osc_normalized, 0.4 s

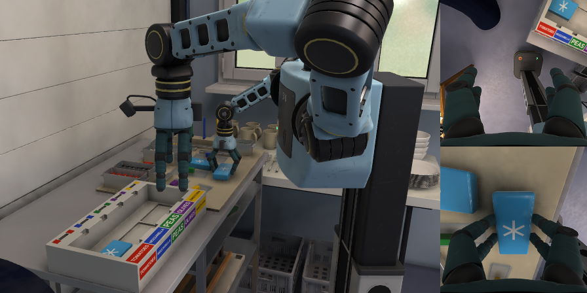R 239 -550 38, 0 0 -100, -96 26 0, 52, tips 19 -34 130, 19 34 131, -19 34 131, -19 -34 131. L 347 219 338, 0 0 -100, 0 -100 0, 112, tips 19 66 131, 19 -66 131, -19 -66 131, -19 66 131. Base. Camera 279 931 619, -2 -95 -32, -100 1 1

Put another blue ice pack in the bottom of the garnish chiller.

[0.004, 0.002, 0.030, 0.000, 0.000, 0.000, 0.34, 0.000, -0.026, 0.007, 0.000, 0.040, 0.013, 0.000, 0.041, 0.014, 0.000, -0.046, 0.013, 0.000, 0.000, 0.000, 0.000, 0.000, 0.000, -1.00, 0.000, 0.000, 0.000, 0.000, 0.000, 0.000, 0.000, 0.000, 0.000, 0.000, 0.000, 0.000, 0.000, 0.000, 0.000]
